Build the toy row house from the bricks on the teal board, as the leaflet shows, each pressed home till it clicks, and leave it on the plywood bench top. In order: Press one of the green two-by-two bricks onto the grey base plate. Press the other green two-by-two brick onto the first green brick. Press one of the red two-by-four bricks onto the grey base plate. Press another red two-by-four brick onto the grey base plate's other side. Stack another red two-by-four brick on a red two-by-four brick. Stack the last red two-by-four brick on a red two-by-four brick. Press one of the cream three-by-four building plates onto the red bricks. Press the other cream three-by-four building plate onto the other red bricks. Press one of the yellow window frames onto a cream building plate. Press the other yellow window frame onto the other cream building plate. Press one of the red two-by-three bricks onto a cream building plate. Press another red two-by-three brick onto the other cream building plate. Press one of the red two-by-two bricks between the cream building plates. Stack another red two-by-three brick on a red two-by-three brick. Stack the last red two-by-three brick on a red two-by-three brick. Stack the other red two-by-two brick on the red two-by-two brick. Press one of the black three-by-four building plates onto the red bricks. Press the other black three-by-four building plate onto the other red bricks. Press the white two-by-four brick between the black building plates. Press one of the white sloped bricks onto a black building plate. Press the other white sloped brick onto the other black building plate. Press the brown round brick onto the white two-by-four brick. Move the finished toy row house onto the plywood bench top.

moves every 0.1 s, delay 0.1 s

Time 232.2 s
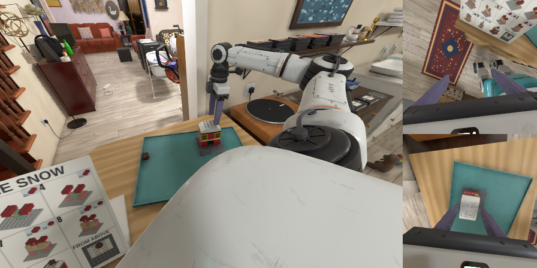C541 R507595386495600499528501404054e570534345 L422539197500600500550500587128e436487125 E440540

R448513483500477499500
R448515483501473499500
R448516483501471500500e459519513
R449517483500470500500e457516510
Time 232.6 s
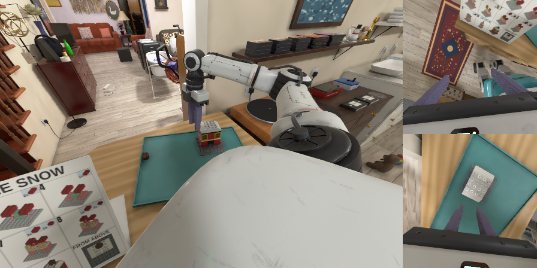C541 R482601378498600498565500424040e553544352 L422539197500600500550500587128e437487125 E440540

R449518483501469500500
R450520483501469500500
R450520484501469500500
R450520484501470500500
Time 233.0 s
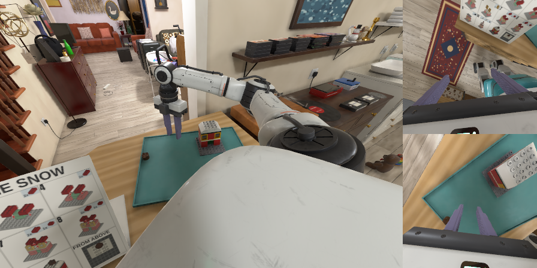C541 R459610370499600498593500463040e532552353 L422540197500600500550500587128e436487125 E440540

R450519483501473500500
R452518484501476500500
R456517486502479501500
R468513490502484501500
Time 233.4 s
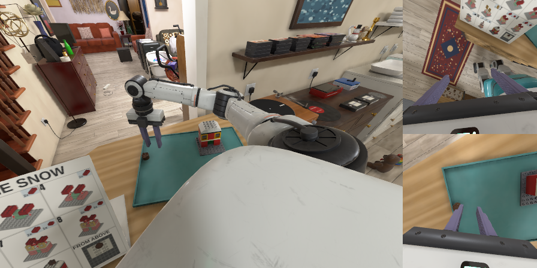C541 R441617364501600498600499497040e512557350 L422540197500600500550500587128e437487125 E440540

R481509494501489501500
R492507498
R498506500
hold
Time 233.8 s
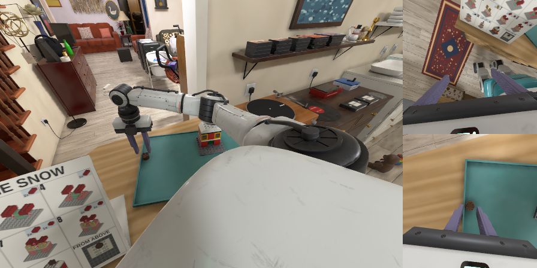C541 R433621362500600500599500510040e507558348 L422540197500600500550500587128e437487125 E440540

R500501500500500500500
R500500500
hold
hold
R501505500
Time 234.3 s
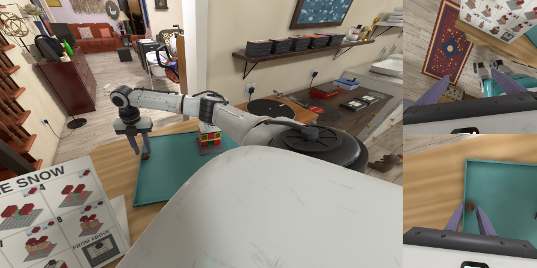C541 R433622362500600500599500510040e507558348 L422540197500600500550500587128e436487125 E440540

R501511500e503502500
R500514501e502501500
R500514501
R499510499
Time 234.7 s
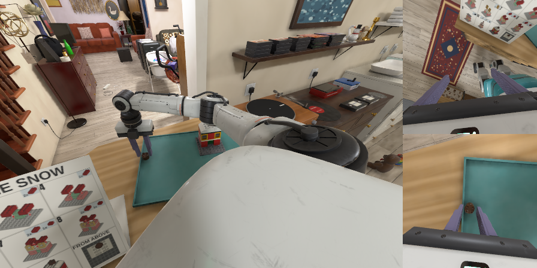C541 R434627362500600500599500510040e507559348 L422539197500600500550500587128e436487125 E440540

R500506499
hold
hold
R500500500501500501480
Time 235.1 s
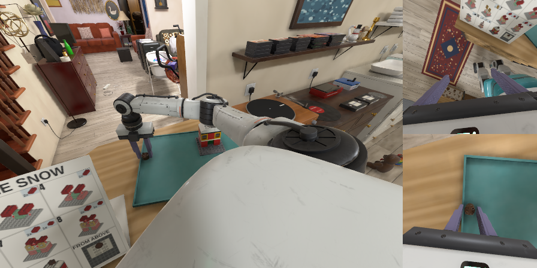C541 R434628362500600500599500510040e507559348 L422539197500600500550500587128e437487125 E440540

hold
R500500500500500500500
hold
hold
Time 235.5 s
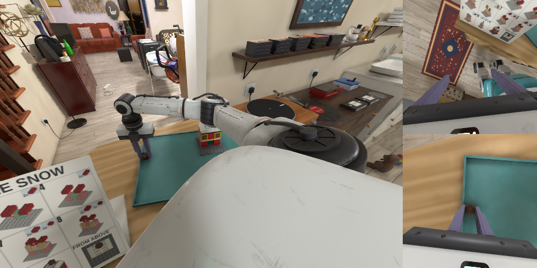C541 R434628362500600500599500510030e508559348 L422539197500600500550500587128e437487125 E440540

hold
R501493500
R502484501
R508478504
R517475506
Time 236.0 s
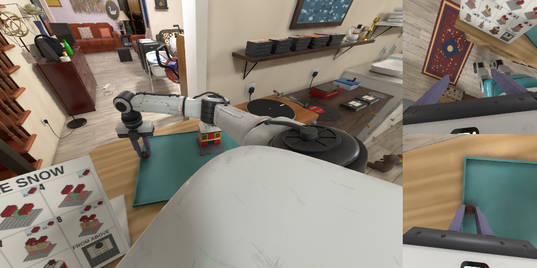C541 R434624362500600501599500510030e509557349 L422539197500600500550500587128e437487125 E440540

R531476512500499500500
R543478517499498499500
R549480520499498499500
R550480520499498499500
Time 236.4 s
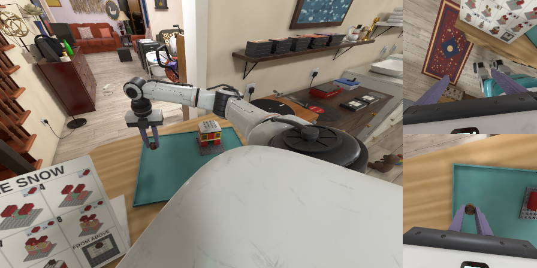C541 R449613368499600501599501512030e525553353 L422539197500600500550500587128e436487125 E440540

R550480520499498499500
R550480520500497500500
R550480520500497500500
R550480520500498499500
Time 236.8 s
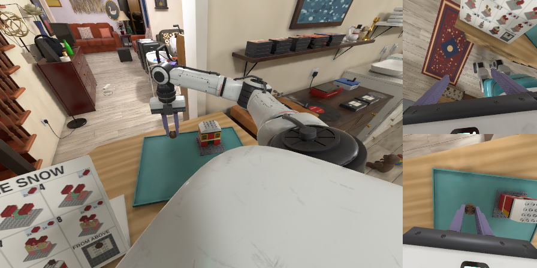C541 R472605377499600501599501516030e545547353 L422539197500600500550500587128e436487125 E440540

R551482520499498499500
R551484520499498499500
R550489520500498499500
R546495519500498500500
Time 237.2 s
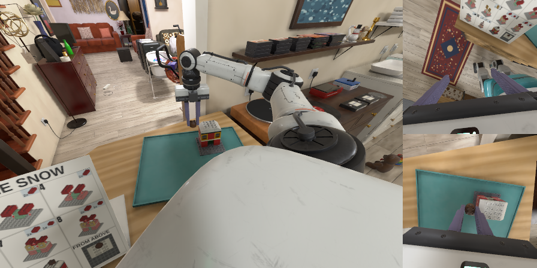C541 R497597387500600500598500520030e561540349 L422539197500600500550500587128e436487125 E440540

R534499514
R520501508500499499500
R509502504
R503503501
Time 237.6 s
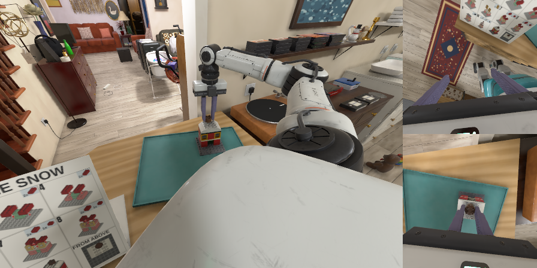C541 R507596391500600500598500521030e567537346 L422539197500600500550500587128e436487125 E440540

R500503500
hold
hold
hold
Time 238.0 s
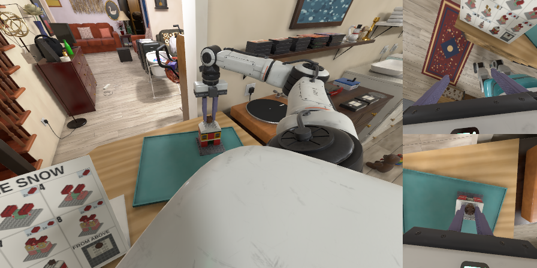C541 R507597391500600500598500521030e567537346 L422539197500600500550500587128e437487125 E440540

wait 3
R500501500
R500501499500500501500
R500502499
R500502500
R500503500
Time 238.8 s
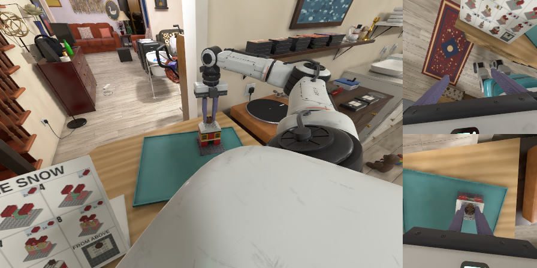C541 R507598391499600500598501521030e567536346 L422539197500600500550500587128e436487125 E440540

R500504500
R500505500
R500508500
R500510500
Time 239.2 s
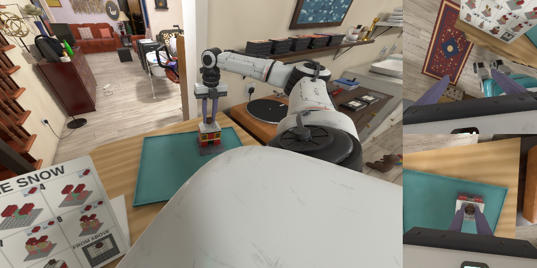C541 R507599391499600500598501521030e568536346 L422540197500600500550500587128e436487125 E440540

R500510500
hold
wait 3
R500505500
R500501500
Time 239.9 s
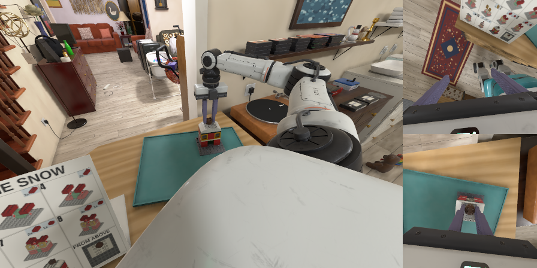C541 R507600391499600500598501521030e568536346 L422540197500600500550500587128e436487125 E440540

R500498500
R500496500500500500500
hold
R500497500
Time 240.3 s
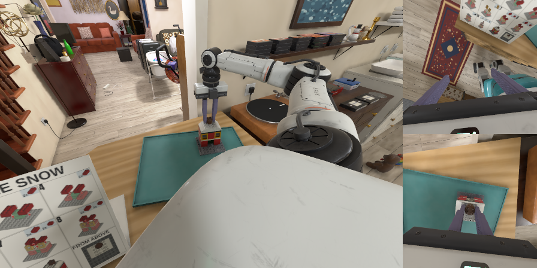C541 R507599391499600500598501521030e568536346 L422539197500600500550500587128e437487125 E440540

hold
hold
hold
R500501500
R500503500500500500540
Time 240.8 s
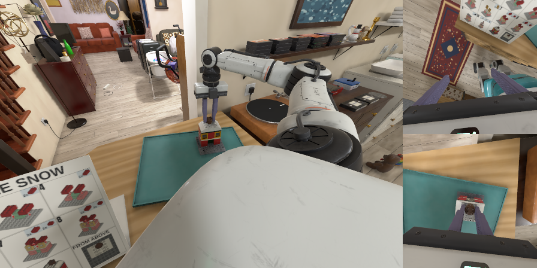C541 R507599391499600500598501521030e568536346 L422539197500600500550500587128e437487125 E440540

R500502499500500500540
R500500499500500500540
R500500500500500500540
R500500500500500500540
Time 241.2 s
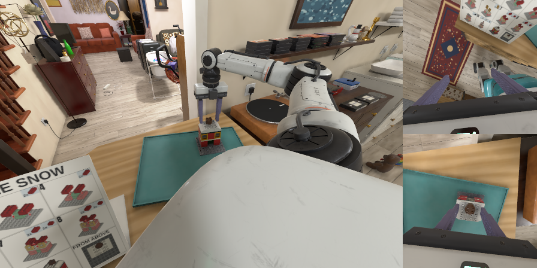C541 R507599391499600500598501521070e568536346 L422539197500600500550500587128e437487125 E440540

R500500500500500500540
hold
hold
hold
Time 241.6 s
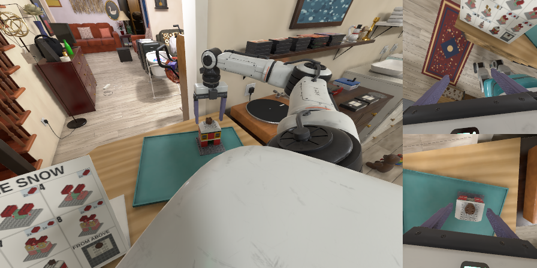C541 R507599391499600500598501521110e568536346 L422539197500600500550500587128e437487125 E440540

hold
R500502500
R500507499504500500500
R501514498508500501500
R502522497509500502500
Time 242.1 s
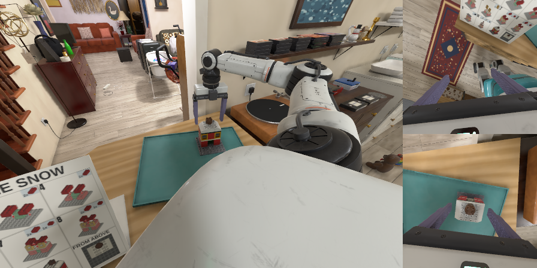C541 R507602390499600506598500521110e571534344 L422539197500600500550500587128e437487125 E440540

R501528496509500502500
R501531496509500502500
R501530497510500503500e511496493
R501524498510500503500
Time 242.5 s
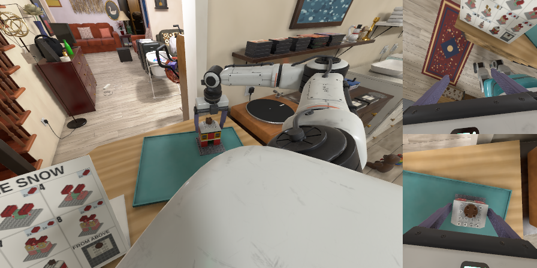C541 R508614389497598519598499521110e575531341 L422539197500600500550500587128e437487125 E440540

R500517499509500502500
R501510499505500501500
hold
hold
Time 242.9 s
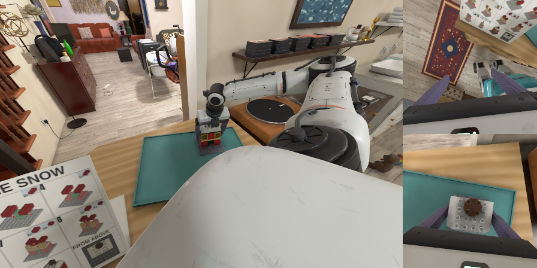C541 R508620389494595529598500521110e577531340 L422540197500600500550500587128e437487125 E440540

R500499500500500500483
hold
hold
hold
hold
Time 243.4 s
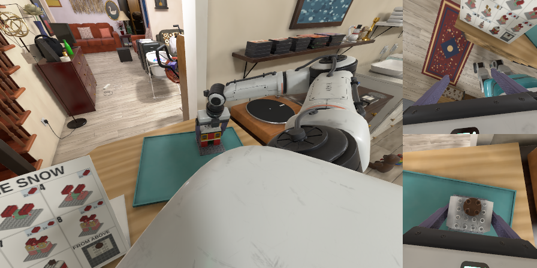C541 R508620389494595529598500521095e577531340 L422540197500600500550500587128e436487125 E440540

hold
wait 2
R500495500500500500494
R500489501
R501485509
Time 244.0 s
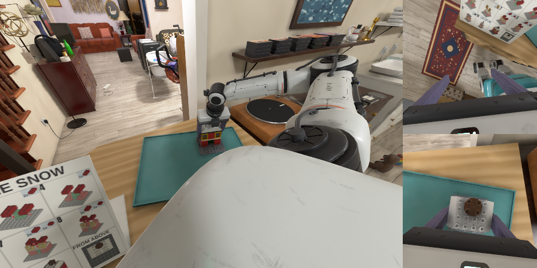C541 R508617389494596529598500521096e577530339 L422540197500600500550500587128e436487125 E440540

R504487518
R507492531
R508497541
R508499545500500500504
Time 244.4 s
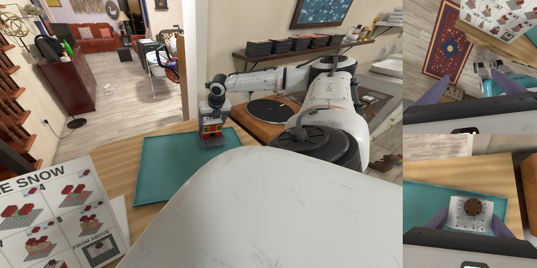C541 R511615401494596528598500521096e575532341 L422540197500600500550500587128e436487125 E440540

R510499545
R510499545
R510499546
R510499546
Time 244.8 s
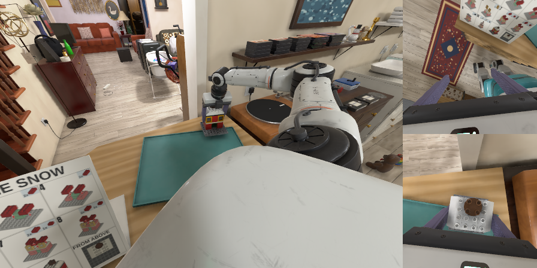C541 R515615421494596528598501521096e567538346 L422540197500600500550500587128e436487124 E440540

R509499545
R508501538
R506503528
R504507516
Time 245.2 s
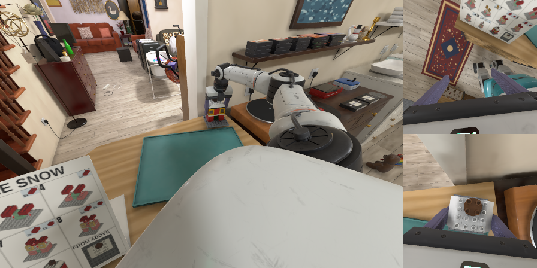C541 R519616437493596528598501521096e555544351 L422540197500600500550500587128e437487124 E440540

R501509506
R500506501
hold
hold
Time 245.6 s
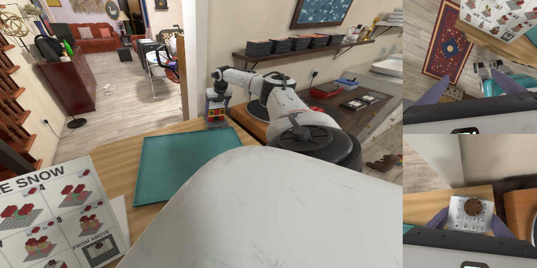C541 R519619439494596529598500521095e553546351 L422540197500600500550500587128e436487125 E440540

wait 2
R500504500
R500508499501501501500
R499508499
R500505500
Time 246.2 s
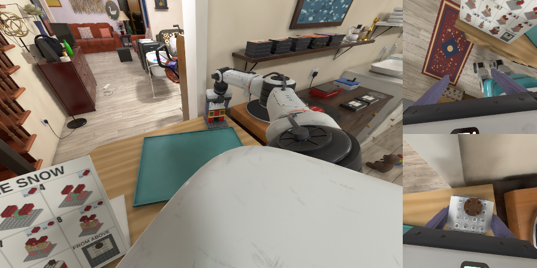C541 R519621439494595530598500520095e554546351 L422540197500600500550500587128e437487124 E440540

R499503500
R499503500500500500516
hold
hold
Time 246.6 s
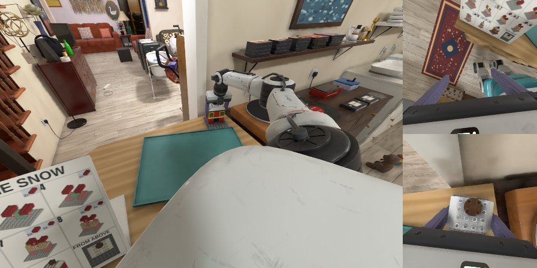C541 R519622439494595529598500520095e553547351 L422540197500600500550500587128e436487125 E440540

hold
hold
hold
hold
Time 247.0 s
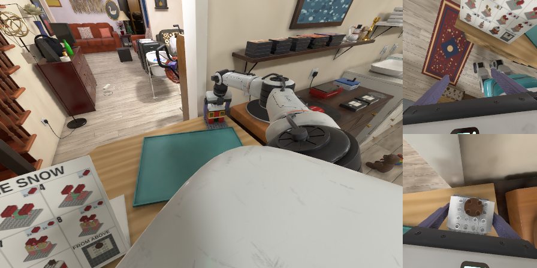C541 R519622439494595529598500520111e553547351 L422540197500600500550500587128e436487125 E440540

hold
hold
R501492498
R502482494
R503467490
